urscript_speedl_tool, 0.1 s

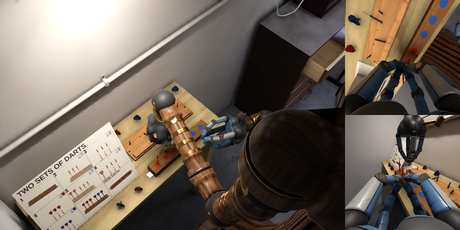R 188 1321 740, -94 2 -34, -23 71 67, 15, tips 0 -17 179, 17 0 179, 0 17 179, -17 0 179. L 2 1297 713, 0 100 0, 90 0 43, 0, tips 0 9 178, 10 0 178, 0 -10 179, -8 1 178. Base. Camera 1431, 3 84 54, 100 -3 0

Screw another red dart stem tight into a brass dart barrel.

speedl(in_tool([0.000, 0.000, 0.000, 0.00, 0.00, 0.00]), a=5) # right
rq_move(235) # right
set_thumb([0.000, 0.000, 0.000]) # right
set_index([0.000, 0.000, 0.000]) # right
set_middle([0.000, 0.000, 0.000]) # right
set_ring([0.000, 0.000, 0.000]) # right
speedl(in_tool([-0.053, -0.012, -0.026, 0.01, 0.01, -1.77]), a=5) # left
rq_move(255) # left
set_thumb([0.000, 0.000, 0.000]) # left
set_index([0.000, 0.000, 0.000]) # left
set_middle([0.000, 0.000, 0.000]) # left
set_ring([0.000, 0.000, 0.000]) # left
set_base([0.000, 0.000, 0.00])
